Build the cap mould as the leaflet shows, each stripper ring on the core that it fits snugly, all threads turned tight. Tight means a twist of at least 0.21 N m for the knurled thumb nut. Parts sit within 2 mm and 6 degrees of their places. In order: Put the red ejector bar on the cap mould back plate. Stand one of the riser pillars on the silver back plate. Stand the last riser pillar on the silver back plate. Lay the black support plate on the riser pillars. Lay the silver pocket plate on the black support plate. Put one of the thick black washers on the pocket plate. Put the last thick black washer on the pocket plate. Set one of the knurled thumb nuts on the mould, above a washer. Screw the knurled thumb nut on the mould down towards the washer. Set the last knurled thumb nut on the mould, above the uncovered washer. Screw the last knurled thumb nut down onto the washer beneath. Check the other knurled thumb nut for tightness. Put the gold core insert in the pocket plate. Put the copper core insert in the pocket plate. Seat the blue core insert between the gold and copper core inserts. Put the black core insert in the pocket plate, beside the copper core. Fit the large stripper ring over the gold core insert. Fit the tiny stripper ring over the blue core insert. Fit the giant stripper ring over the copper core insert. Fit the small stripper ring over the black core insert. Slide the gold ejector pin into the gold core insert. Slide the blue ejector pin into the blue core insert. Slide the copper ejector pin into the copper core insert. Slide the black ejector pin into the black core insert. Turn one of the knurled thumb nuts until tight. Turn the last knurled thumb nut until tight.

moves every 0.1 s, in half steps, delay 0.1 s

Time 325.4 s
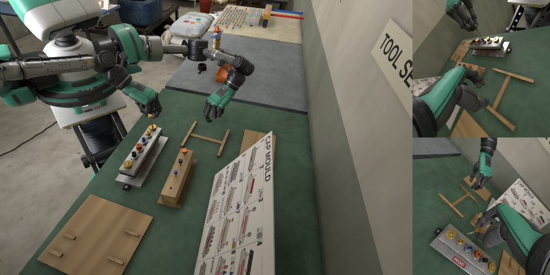C544 R457625412504600500599496491010t514532624i523556626m507559625r490543556l478541551e366564358 L516639429499600501580501560031t515476625i524430626m507430626r490460566l479461560e496607510

R488502503501500502500
R477504507499500503500
R477504507499500503500
R481504507
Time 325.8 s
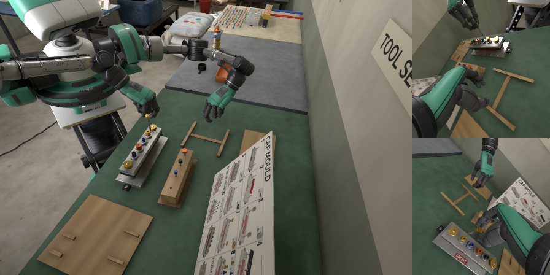C544 R453626413503600500600497491010t514532624i523556626m507559625r490543556l478541551e365564358 L516639429499600501580501560031t515476625i524430626m507430626r490460566l479461560e496607510

R488502503
R494500501
hold
hold
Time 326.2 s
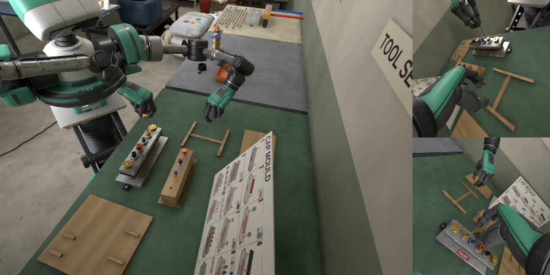C544 R452626413502600500600498491010t514532624i523556626m507559625r490543556l478541551e364564357 L516639429499600501580501560031t515476625i524430626m507430626r490460566l479461560e496607510

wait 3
R501504502499500503500
R501508502t502508498i500496499m499496498
R500510500
R498510501e502496504
hold
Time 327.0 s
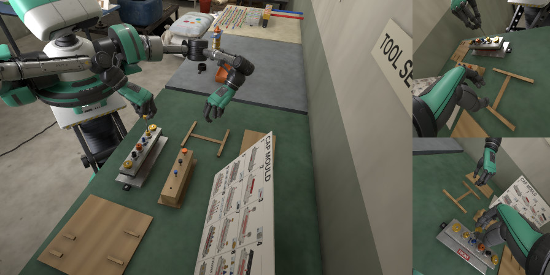C544 R452628413501600500600499490010t515533624i524556626m506559625r490543556l478541551e365564358 L516639429499600501580501560031t515476625i524430626m507430626r490460566l479461560e496607510

hold
hold
hold
hold
hold
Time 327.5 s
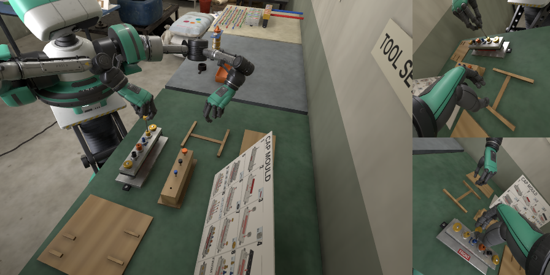C544 R452628414501600499600499491010t515533624i525556626m506559625r490543556l478541551e365563358 L516639429499600501580501560031t515476625i524430626m507430626r490460566l479461560e496607510

hold
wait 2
R500516500
R500534500
R498542501
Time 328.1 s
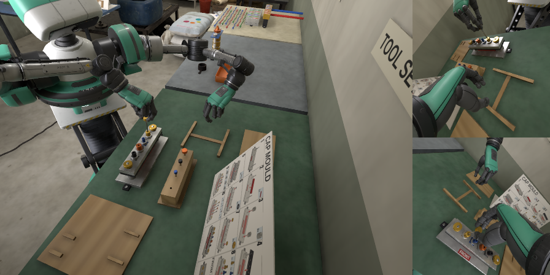C544 R452632414501600499600499490010t515533624i525556626m506559625r490543556l478541551e366565358 L516639429499600501580501560031t515476625i524430626m507430626r490460566l479461560e496607510

R497544499
R497544499
R498542501
R498534501e512510501
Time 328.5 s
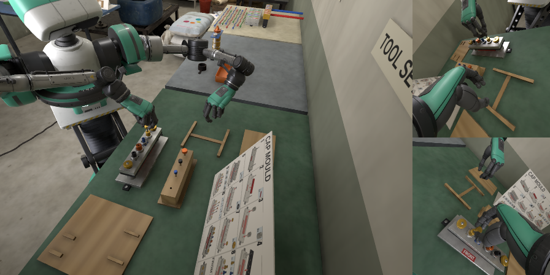C544 R451641413501600500600499491010t515533624i525556626m506559625r490543556l478541551e369569357 L516639429499600501580501560031t515476625i524430626m507430626r490460566l479461560e496607510

R500524500
R500512500
hold
Rt500509497i498495498
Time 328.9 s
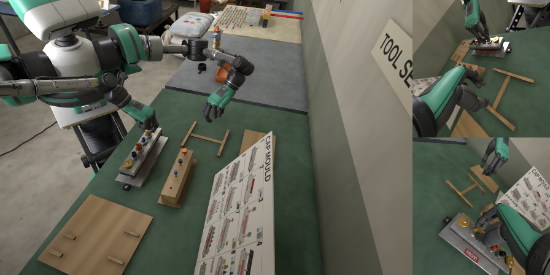C544 R451644414501600499600499491010t515532624i524556626m506559625r490543556l478541551e370570357 L516639429499600501580501560031t515476625i524430626m507430626r490460566l479461560e496607510

Rt500510497m500495498
Rt500508498i499496499m500496499
Rt500503500i500499500m500499500
Rt500499500i501501500m500501500
Rt501498500i500502500m500501500
Rt500498500i500502500m500502500
Rt500497500i500503500m500502500
Rt500495500i500507500m500506500r500499501l500499501
